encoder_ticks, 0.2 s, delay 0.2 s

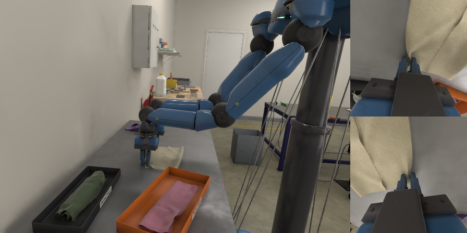R joints -11 28 62 0 -90 -78, 596 -113 14, 2 0 -100, 100 -1 2, 14. L joints -13 31 59 0 -88 -78, 603 92 14, 2 0 -100, -100 2 -2, 13. Torso joints 756. Base. Camera 418 998 469, 7 -97 -24, -100 -8 5
1919,2372,2757,2045,1026,1162,14,1895,2398,2714,2043,1043,1164,13,756,0,0,2048

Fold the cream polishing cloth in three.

1919,2364,2760,2044,1031,1163,5,1894,2390,2716,2043,1048,1165,5,755,0,0,2048
